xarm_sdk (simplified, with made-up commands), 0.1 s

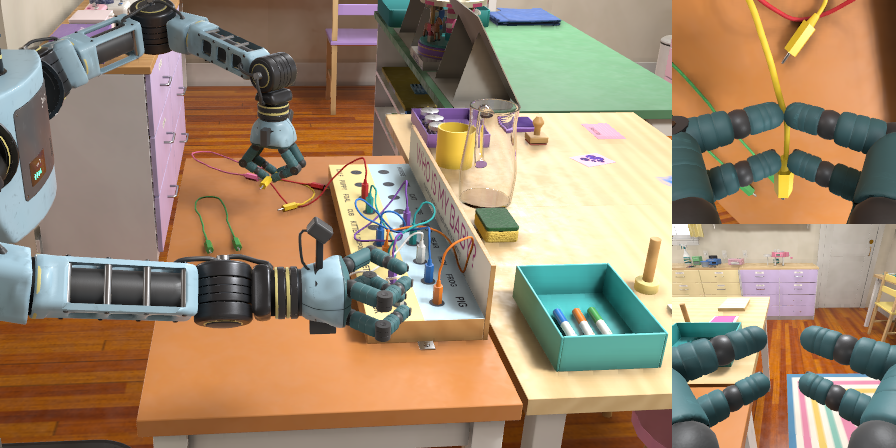R 643 -458 226, 100 0 0, 0 -100 1, 19, tips 19 -18 109, 19 18 109, -19 18 109, -19 -18 109. L 496 236 80, -1 1 -100, 92 -39 -1, 0, tips 19 7 109, 19 -8 109, -19 -9 107, -19 10 107. Base. Camera 461 -1283 696, 9 90 -42, 100 -9 2
right.set_servo_cartesian([642.6, -458.3, 225.7, 74.6, -89.7, 105.2])
right.set_gripper_position(144)
right.move_thumb(18.6, -17.6, 109.5)
right.move_index(18.6, 17.6, 109.0)
right.move_middle(-18.6, 17.8, 109.1)
right.move_ring(-18.6, -17.9, 109.1)
left.set_servo_cartesian([495.8, 235.9, 79.8, -179.3, -0.7, 66.8])
left.set_gripper_position(0)
left.move_thumb(18.6, 7.4, 108.7)
left.move_index(18.6, -7.9, 108.9)
left.move_middle(-18.6, -9.2, 107.2)
left.move_ring(-18.6, 10.0, 107.4)
base.move(0.0, 0.0, 0.0)

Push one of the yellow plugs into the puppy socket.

right.set_servo_cartesian([642.3, -458.2, 225.8, 71.8, -89.7, 108.0])
right.set_gripper_position(142)
right.move_index(18.6, 17.4, 108.9)
right.move_middle(-18.6, 18.0, 109.1)
right.move_ring(-18.6, -18.6, 109.4)
left.set_servo_cartesian([504.6, 175.8, 81.4, -179.8, -0.1, 70.3])
left.move_thumb(18.7, 4.2, 106.7)
left.move_index(18.6, -3.6, 106.0)
left.move_middle(-18.6, -7.6, 106.2)
left.move_ring(-18.6, 8.4, 106.4)
